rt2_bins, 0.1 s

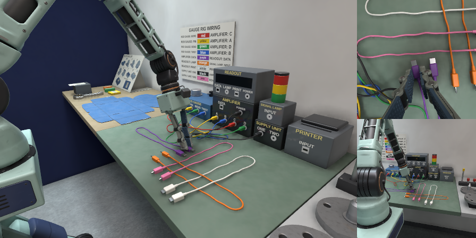R 520 -22 28, 8 -32 -94, -97 -25 1, 15. Base. Camera 131 -537 355, 54 77 -35, 81 -58 -3

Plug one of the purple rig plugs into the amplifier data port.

0 128 128 133 128 128 128 255 128 128 128
